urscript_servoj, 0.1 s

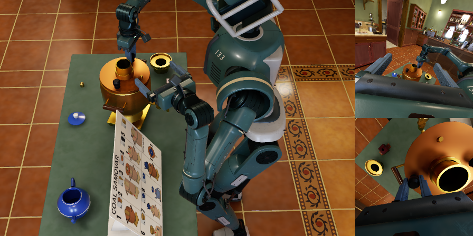R joints 99 40 -91 105 -82 93 -94, 440 -152 277, 0 0 -100, 37 93 0, 26. L joints 42 43 32 134 -74 86 10, 325 235 557, 57 -82 -7, -82 -57 3, 110. Torso joints 392. Base. Camera 272 1168 1462, -1 -65 -76, -100 1 0
servoj([1.7321, 0.7023, -1.5865, 1.8319, -1.4257, 1.6283, -1.6353]) # right
rq_move(194) # right
servoj([0.7263, 0.7491, 0.5535, 2.3313, -1.2859, 1.5090, 0.1730]) # left
rq_move(0) # left
set_torso([0.392])
set_base([0.000, 0.000, 0.0000])

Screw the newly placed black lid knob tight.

servoj([1.7657, 0.7005, -1.6258, 1.8314, -1.4110, 1.6078, -1.1242]) # right
rq_move(207) # right
servoj([0.7305, 0.7520, 0.5501, 2.3294, -1.2858, 1.5077, 0.1748]) # left
set_torso([0.391])
set_base([0.000, 0.000, -0.0003])
